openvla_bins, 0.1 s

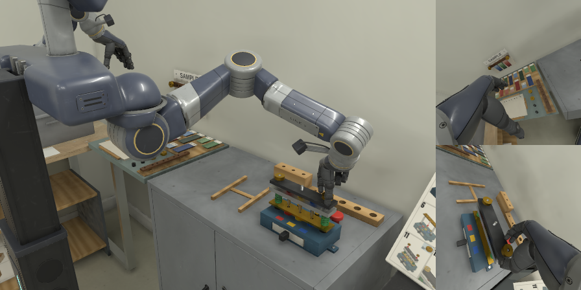R 279 127 934, 2 92 40, 12 -40 91, 42, tips 15 18 125, 24 76 126, 6 76 125, -10 40 66, -22 39 59. L -346 -264 1255, 2 92 39, -54 34 -77, 96, tips 15 12 123, 21 -106 124, 4 -106 125, -13 -107 122, -28 -104 102. Base. Camera 1555, -2 -92 -40

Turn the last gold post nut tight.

128 128 128 128 128 128 113 128 128 128 128 128 128 128 128 128 128 128 128 128 128 128 128 128 128 128 128 128 255 128 128 128 128 128 128 128 128 128 128 128 128 128 128 128 128 128 128
